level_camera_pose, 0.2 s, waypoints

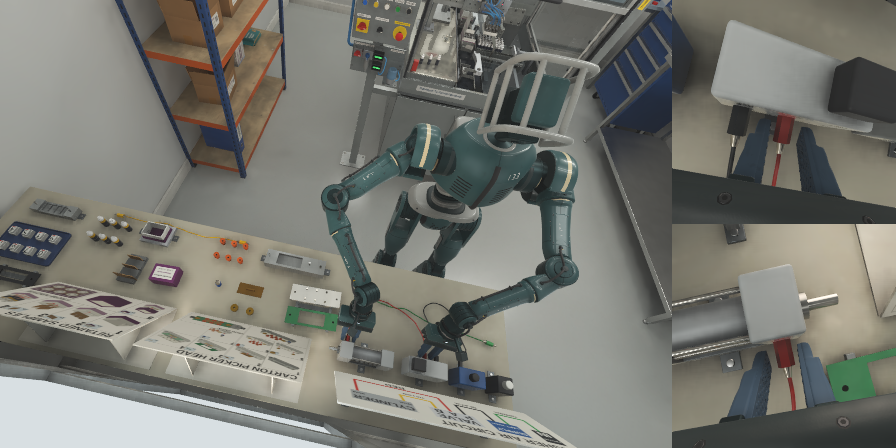R 150 1045 197, -14 90 -40, -98 -7 19, 27. L 404 1044 147, -27 88 -39, -96 -21 18, 27. Base. Camera 1099, 9 85 51, 99 -10 0
R537761299486590460402493519027 L601761287473588461404479518027 B500500500

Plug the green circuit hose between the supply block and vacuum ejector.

R538759301486590460402493519027 L602758288
